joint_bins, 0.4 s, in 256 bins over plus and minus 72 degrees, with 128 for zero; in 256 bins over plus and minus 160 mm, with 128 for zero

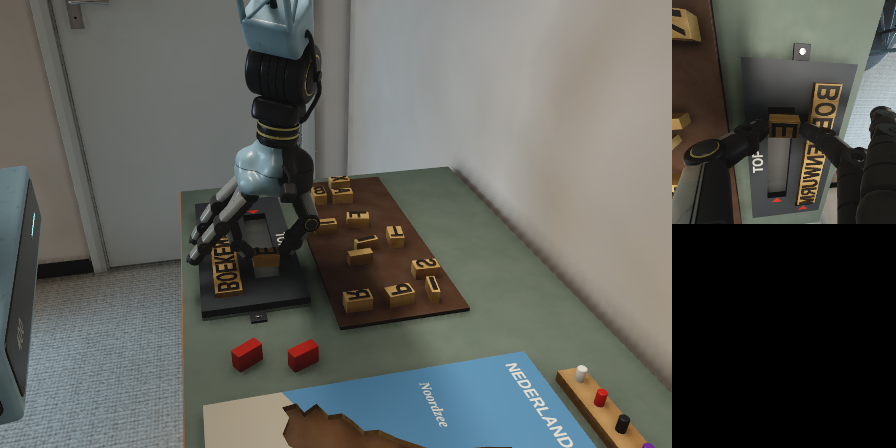R joints -3 36 28 128 -25 29 -122, 470 236 55, -13 2 -99, -98 13 13, 36, tips 0 -31 176, 30 110 169, 0 29 178, -30 105 171. Torso joints 495. Camera 285 -516 536, 32 81 -50, 93 -37 1

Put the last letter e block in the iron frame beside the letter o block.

124 130 124 127 128 127 128 36 128 128 128 128 128 128 128 128 128 128 128 128 128
